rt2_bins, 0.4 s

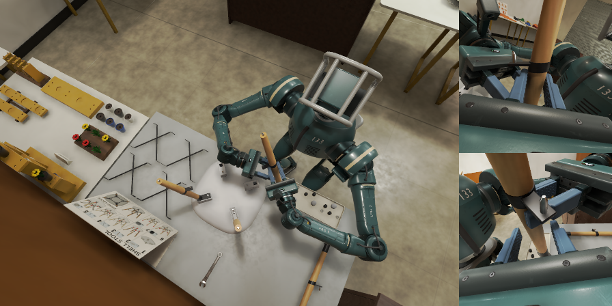R 335 50 1040, -56 82 -14, 82 57 10, 50. L 335 43 1084, -39 -92 -8, -91 37 20, 27. Base. Camera 631 250 2003, -19 -36 -91, -81 58 -6

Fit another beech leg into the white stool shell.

0 125 132 127 128 128 130 138 128 128 128 128 128 128 253 128 128 128
